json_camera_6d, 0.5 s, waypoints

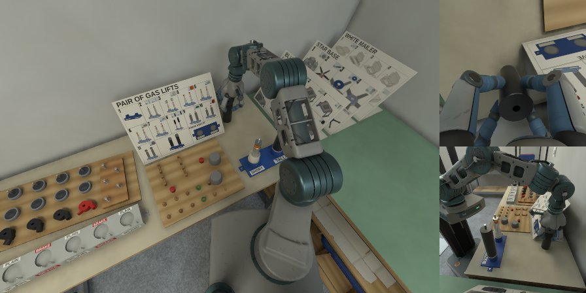R 41 -203 941, -14 55 82, -86 -48 18, 44, tips 0 -31 157, 32 0 157, 0 32 157, -31 0 157. Base. Head 1 57. Camera 788, 0 -55 -84
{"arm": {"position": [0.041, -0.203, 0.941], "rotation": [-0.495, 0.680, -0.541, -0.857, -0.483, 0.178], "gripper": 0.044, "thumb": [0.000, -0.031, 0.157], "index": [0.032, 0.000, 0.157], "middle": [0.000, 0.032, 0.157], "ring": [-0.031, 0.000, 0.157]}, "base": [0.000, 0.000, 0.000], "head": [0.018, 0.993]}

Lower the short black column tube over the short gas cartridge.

{"arm": {"position": [0.063, -0.226, 0.880], "rotation": [-0.726, 0.532, -0.436, -0.674, -0.676, 0.299], "gripper": 0.029, "thumb": [0.000, -0.016, 0.151], "index": [0.009, 0.000, 0.147], "middle": [0.000, 0.011, 0.148], "ring": [-0.010, 0.000, 0.147]}, "base": [0.000, 0.000, 0.000], "head": [0.016, 0.993]}
